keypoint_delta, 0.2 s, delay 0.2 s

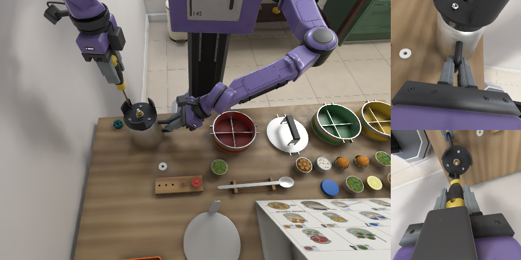R -194 375 378, 0 100 -1, -8 -1 -100, 33. L -82 613 373, -77 64 -4, -6 0 100, 14. Base. Camera 674, 1 87 50, 100 -1 0

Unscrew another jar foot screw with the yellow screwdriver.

R523504521512499459486500544 L500500500501500487500500514
